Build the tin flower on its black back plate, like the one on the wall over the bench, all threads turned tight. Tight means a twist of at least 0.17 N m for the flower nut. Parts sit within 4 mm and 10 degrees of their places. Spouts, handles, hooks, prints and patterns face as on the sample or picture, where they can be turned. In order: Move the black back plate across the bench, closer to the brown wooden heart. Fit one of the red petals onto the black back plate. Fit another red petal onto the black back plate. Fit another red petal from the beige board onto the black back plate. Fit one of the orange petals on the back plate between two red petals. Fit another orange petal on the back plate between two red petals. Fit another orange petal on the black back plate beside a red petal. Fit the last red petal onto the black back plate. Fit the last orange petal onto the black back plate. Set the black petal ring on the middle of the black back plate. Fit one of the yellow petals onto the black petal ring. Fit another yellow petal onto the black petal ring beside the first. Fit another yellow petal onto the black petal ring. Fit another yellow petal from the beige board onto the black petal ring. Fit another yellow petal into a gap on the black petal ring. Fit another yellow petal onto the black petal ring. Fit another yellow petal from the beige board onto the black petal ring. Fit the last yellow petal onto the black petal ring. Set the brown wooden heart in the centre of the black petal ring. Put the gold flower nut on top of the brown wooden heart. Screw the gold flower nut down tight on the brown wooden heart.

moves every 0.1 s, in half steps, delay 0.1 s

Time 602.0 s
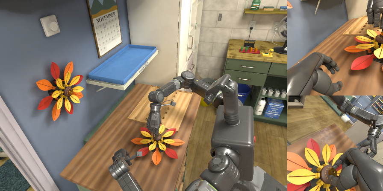C535 R506706445500600501472501404008t515530624i516562625m507544563r490543556l478542551e564660525 L465715407523593530546517413027t515474624i524432626m506433625r490460566l479461560e511699315

R502498503498584501500
R502498503500580503500e525408466
R504498502501578502500
R504498502500582500500t502509497i501489496
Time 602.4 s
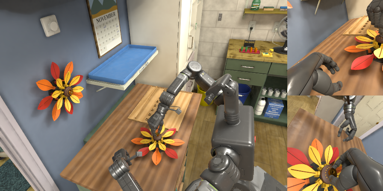C535 R506706445500600500422500438008t515530624i516562625m507544563r490543556l478542551e572641522 L465715407523593530546517413027t515474624i524432626m506433625r490460566l479461560e511699315

R502498503500586500500t502511497i501487496e484466455
R501498502500588500500t502512497i501486496e468486454
R503498500498598501500t501509498i501488497
R503498500500606500500t501508498i502490497e462462406
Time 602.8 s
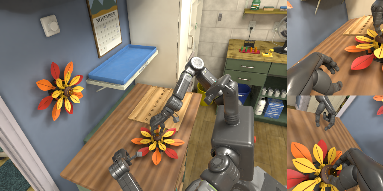C535 R506706446500600500400500492008t516530624i515562625m507544563r490543556l478542551e569632513 L465715407523593530546517413027t515474624i524432626m506433625r490460566l479461560e511699315

R503498500500610500500t501504499i501495498
R503498500500610500500m500500501e461478394
R503498500500610500500t501506499r500500501l500499501e457502410
R503498500500610500500t501508498i500493498e441544442
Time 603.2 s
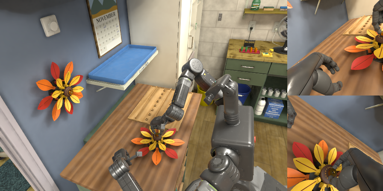C535 R506706446500600500423500563009t515529624i516562625m507544563r490543556l478542551e562626493 L465715407523593530546517413027t515474624i524432626m506433625r490460566l479461560e511699315

R503500500500598500500t502510498i501492498r500501500e434576472
R501500502500582500500t502510497i501490497m499501499l500500499e442580486
R503498500500552500500t503512497i502488497r500500499
Rt503513496i502487496r500500499
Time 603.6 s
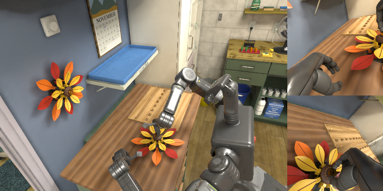C535 R506706446500600500482500598009t515530624i515562625m507545563r490543557l478541552e551637485 L465715407523593530546517413027t515474624i524432626m506433625r490460566l479461560e511699315

Rl501501500
R501498502500500500500t502508498i501491498
Rt502504499i501495499
Rm500499501r500500501l500500501
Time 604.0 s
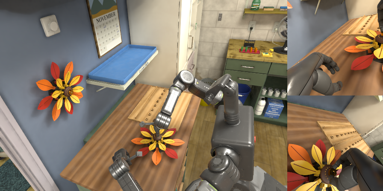C535 R506706446500600501491499600009t515530624i515562625m506545563r490543556l478542551e549639484 L465715407523593530546517413027t515474624i524432626m506433625r490460566l479461560e511699315

Rm500499502r500499501l500499501
Rt501504499i500496499e496510505
R503500500498494501500t500502500i500498500m500501500r500500499
R503500500497484500500t500499500i500501500m500501499l500501499e496516518
R501498502498450501500i500501500
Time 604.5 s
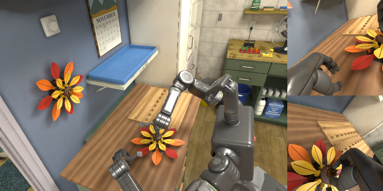C535 R506706446500600500489500599009t515529624i515563626m506544564r490542557l478541552e549640485 L465716407523593530546517413027t515474624i524432626m506433625r490460566l479461560e511699315

R501498502498414501500t500498500i500501500m500500499
R504498502500392500500t500497500i500502500e532494573
R506498501500388500500t500496500i500504500
R503498500500388503500m500500501r500500501l501500501
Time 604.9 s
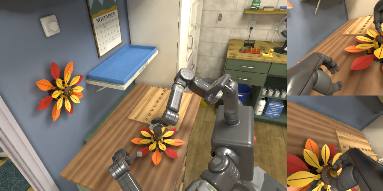C535 R506706446500600499440501580013t515526624i515565626m506545563r490543556l478542551e553640496 L465715407523593530546517413027t515474624i524432626m506433625r490460566l479461560e511699315

R503498500500390503500t500499500i500503500m500499505r500498503l501498503
R503498500500390500500m500498507r500498506l501497505
R503498500500390500500m500499507r500500504l500499503
R501498502498394501500m500498504r500500503l500500502e541554572
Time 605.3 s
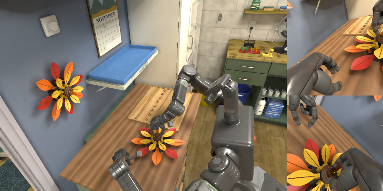C535 R506706445500600500401500513017t515524624i515569626m506544567r490541560l478540554e561647516 L465715407523593530546517413027t515474624i524432626m506433625r490460566l479461560e511699315

R502498503498404501500m500499503r500500502l501500502
R501498502498410501500m500500502r500500502l501500502
R500498500498412501500r500500502
R500498500500410500500m500501502r500500502l500500502e486574508
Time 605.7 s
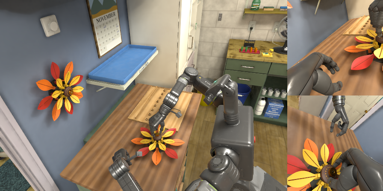C535 R507706445500600500417500445016t515524624i516570626m506542572r490541563l479540557e568657527 L465715407523593530546517413027t515474624i524432626m506433625r490460566l479461560e511699315

R501498502500404500500e467596490
R504500502500396500500r500499501
R503502500500390500500m500501501r500499501
R502498499500388503500l501499501
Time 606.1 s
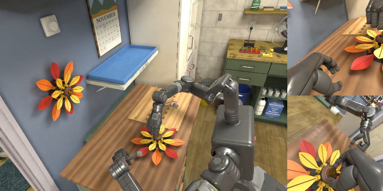C535 R506706446501600500470500405017t515524624i516570626m506543574r490541565l478540559e562673525 L465715407523593530546517413027t515474624i524432626m506433625r490460566l479461560e511699315

R503498500500388503500e439510426
R503498500500388503500e440490417
R503498500501386502500e444466409
R503498500501390502500t500501500i500497499e455448411
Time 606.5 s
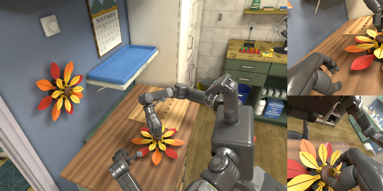C535 R506706445500600499548499412017t515524624i516570626m506544574r490540566l479539560e550677511 L465715407523593530546517413027t515474624i524432626m506433625r490460566l479461560e511699315

R501496502501424502500t500504500i500493499
R502498503503468500500i500494500
Rt500504500
R502498503501500502500t500503500i500501500
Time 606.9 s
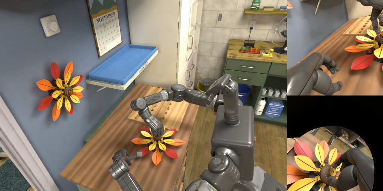C535 R506706445500600499587499450012t515527624i516564625m506544574r490540566l479539560e544670499 L465715407523593530546517413027t515474624i524432626m506433625r490460566l479461560e511699315

Rt500503500
Rt500504500
Rt500501500
R503498500t500503499i500494499m500500499l500500499
Rt500508497i501489497m500500497r500500497l500500498
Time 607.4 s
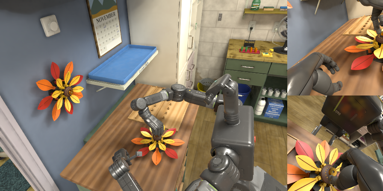C535 R506706445500600499587500450009t515530624i515565625m506544574r490540566l479539560e544670499 L465715407523593530546517413027t515474624i524432626m506433625r490460566l479461560e511699315

Rt501513496i502485496l501500497
Rm500500497r500500497
Rm500500497r500500497l501501497
Rm500500497r500500497
Rm500500497r500500497l500500498
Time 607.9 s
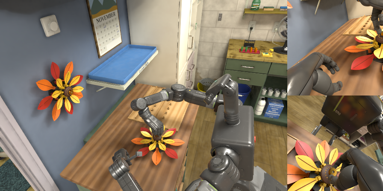C535 R506706445500600499587500450007t516531624i516563625m506544570r490540562l479539556e544670499 L465715407523593530546517413027t515474624i524432626m506433625r490460566l479461560e511699315

Rm500500497r500500497l500500498
R503498500500510500500e502494506
R503498500500538500500m500500497r500501498l500501498e514494529
R502498503503568500500
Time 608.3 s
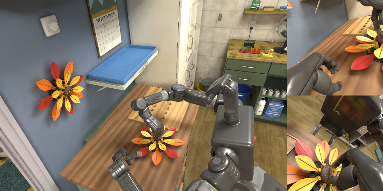C535 R506706445500600499585500448007t516531624i516563625m507544567r490540559l479540553e544669499 L465715407523593530546517413027t515474624i524432626m506433625r490460566l479461560e511699315

R502496503501592502500t501513496m500500497r499501498
R502498503500606500500e554496585
R501498502498610501500m500501498r500501499l500501499
R501498502498600501500e558476567
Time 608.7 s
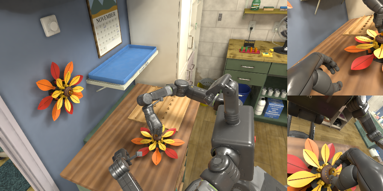C535 R506706445500600501541501409007t514531624i516563625m507544563r490541557l479540552e552669513 L465715407523593530546517413027t515474624i524432626m506433625r490460566l479461560e511699315

R503496500498570501500
R503496500498548501500r499502499
R501498502498536501500
R501498502498536501500
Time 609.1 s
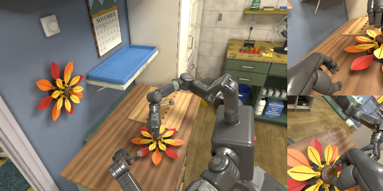C535 R506706445500600500487500401008t514531624i516563625m507545562r490542556l478541551e561665523 L465715407523593530546517413027t515474624i524432626m506433625r490460566l479461560e511699315

R503496500500536500500e518476511
R503496500500540500500e522462509
R501498502500554500500e527438502
R501498502501570502500
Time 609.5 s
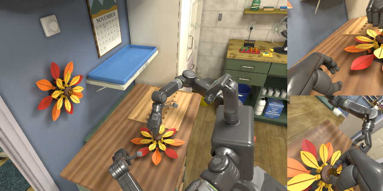C535 R506706445500600500461500408008t514531624i516563625m507545562r489543556l478541551e566660526 L465715407523593530546517413027t515474624i524432626m506433625r490460566l479461560e511699315

R503498500501580502500
R503498500500580500500
R501498502497580500500
R501498502500582500500t503513497
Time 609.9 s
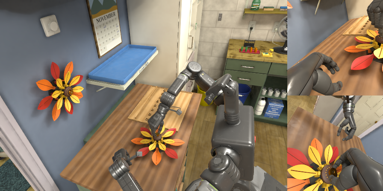C535 R507706445500600501420500440008t514531624i516563625m507545562r489543556l478541551e571643523 L465715407523593530546517413027t515474624i524432626m506433625r490460566l479461560e511699315

R501498502500588500500e475474456
R501498502500594500500
R501498502498602501500
R503498500500608500500
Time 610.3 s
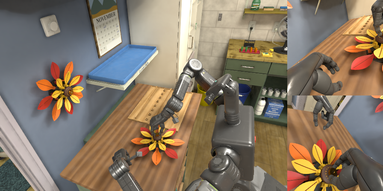C535 R506706446500600500400500497008t515531624i516563625m507545562r489543556l478541551e567636514 L465715407523593530546517413027t515474624i524432626m506433625r490460566l479461560e511699315

R502498499500612500500e456470395
R501498502500610500500
R501498502500608500500
R501498502500608500500t504515495i501489496e444544439
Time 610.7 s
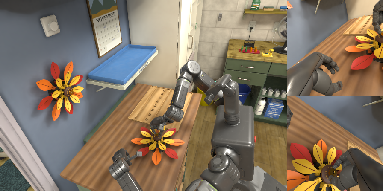C535 R506706445500600500426500568008t515530624i516562625m507545562r489543556l478541551e559630495 L465715407523593530546517413027t515474624i524432626m506433625r490460566l479461560e511699315

R503498500500596500500e439576468
R503498500500574500500e449578486
R502498503500540500500
R502498503499516498500
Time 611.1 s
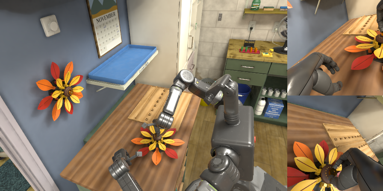C535 R506706445499600500484499599008t515531624i515563625m507545562r489543556l478541551e549641486 L465716407523593530546517413027t515474624i524432626m506433625r490460566l479461560e511699315

Rt503513496
R501498502
Ri501490497
R501498502500494500500t501506499i501495499
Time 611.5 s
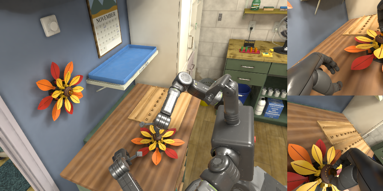C535 R506706445500600500491500600008t515531624i515563625m507545562r489543556l478541551e548643486 L465715407523593530546517413027t515474624i524432626m506433625r490460566l479461560e511699315

R501498502498486501500t501500500i500501500
R501498502498456501500t500499500i500501500
R501498502498420501500t500499500i500501500e525480544
R504498502500396500500t500498500i500502500
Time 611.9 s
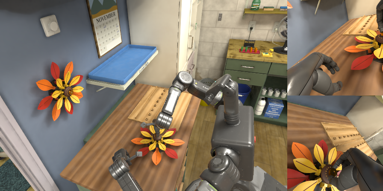C535 R506706445500600500477500597011t515529624i515565625m507545562r489543556l478541551e549642489 L465715407523593530546517413027t515474624i524432626m506433625r490460566l479461560e511699315

R506498501500388500500t500497500i500503500e541492582
R504498502500388500500
R503496500500386500500t500498500m500499503r500498502l500499502
R503498500498386501500i500501500m500498507r500499504l501497503e549536596
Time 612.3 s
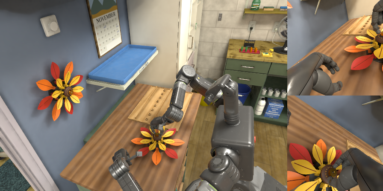C535 R506706446500600500416500554015t516526624i515567625m507545562r489543556l478541551e557640504 L465715407523593530546517413027t515474624i524432626m506433625r490460566l479461560e511699315

R503498500498388501500t499499500i500501500m500499508r501497504l501498505
R503498500498394501500i500501500m500500506r500499506
R503498500498404501500m500500505r500500504
R501498502497410500500m500500502r500500504l500500502
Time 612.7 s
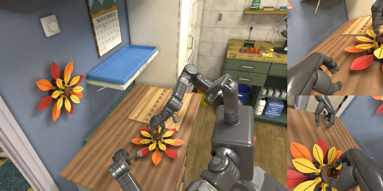C535 R507706446500600501403500477016t515525624i515569625m507543570r490540561l479539556e566649522 L465715407523593530546517413027t515474624i524432626m506433625r490460566l479461560e511699315

R500498500497412500500m499500502
R500498500498412501500r500500502l500500502e487578512
R501498502500408503500e466608495
R504498502500400500500r500500501
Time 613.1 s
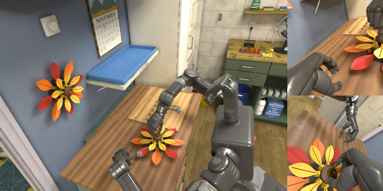C535 R506706445500600500435500424016t515525624i515569625m506543573r490540565l478539558e567662528 L465715407523593530546517413027t515474624i524432626m506433625r490460566l479461560e511699315

R504500502500392500500l501500501
R503496500500388503500
R502498499500388503500
R502498499500386500500e439496416
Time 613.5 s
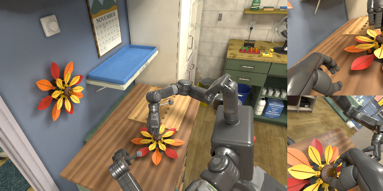C535 R506706446500600500504500400016t515525624i515569625m506543574r490540566l479539559e557677520 L465715407523593530546517413027t515474624i524432626m506433625r490460566l479461560e511699315

R503500500500386500500e443472410
R503498500501388502500e455444411
R501498502501412502500t500505500i500495500e469442426
R502496503501454502500
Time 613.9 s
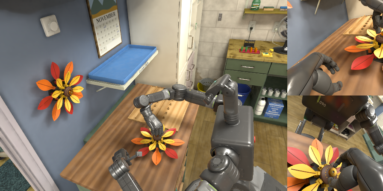C535 R506706445501600499575499434016t515525624i515569625m506543574r490540566l479539560e546672503 L465715407523593530546517413027t515474624i524432626m506433625r490460566l479461560e511699315

Rt500505500i500495500
R502498503t500500499i500495500
Rt500502499i500498499
Rt501507498i501492497m500500499r500500499l500500499
